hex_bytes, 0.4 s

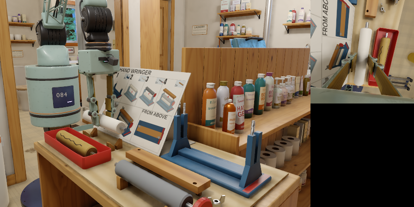R -190 247 884, 2 100 -2, -73 0 -68, 43. Camera 358, 0 21 98, 100 0 0

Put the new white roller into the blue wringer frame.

C3A75563B8008007FFD44
